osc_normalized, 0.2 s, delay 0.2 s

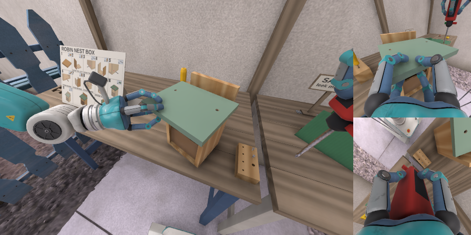R 328 -190 1171, -1 2 -100, 99 -17 -1, 34, tips 0 -25 122, 22 0 122, 0 23 122, -25 0 122. L 379 110 1063, 46 -89 -2, -63 -34 70, 17, tips 0 18 121, 19 0 122, 0 -13 122, -13 0 122. Base. Head 12 42. Camera 158 18 1244, 73 16 -67, 21 -98 0

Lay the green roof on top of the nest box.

[0.000, 0.000, 0.000, 0.000, 0.000, 0.000, 0.69, 0.000, 0.000, 0.000, 0.000, 0.000, 0.000, 0.000, 0.000, 0.000, 0.000, 0.000, 0.000, 0.033, -0.022, -0.034, 0.000, 0.000, 0.000, 0.97, 0.000, 0.000, 0.000, 0.000, 0.000, -0.006, 0.000, 0.000, -0.009, 0.000, 0.000, 0.000, 0.000, 0.000, 0.000, 0.000, 0.000]
